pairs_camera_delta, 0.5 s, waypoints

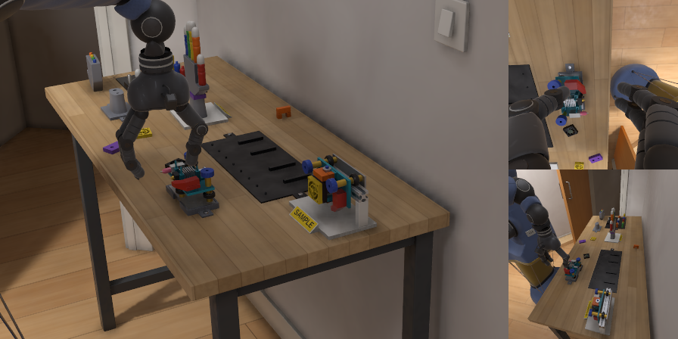R -167 -17 1572, 3 90 43, -95 16 -28, 81, tips 0 -53 177, 15 51 178, -15 51 178. Base. Camera 759, -5 -90 -42

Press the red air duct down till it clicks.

position x=-3 y=+11 z=+5 rotation rx=-0.5 ry=-4.3 rz=-3.7 grip=+1 thumb thumb_x=+0 thumb_y=+0 thumb_z=+0 middle middle_x=+0 middle_y=+0 middle_z=+0 | base forward=+0 left=+0 turn_left=+0.0
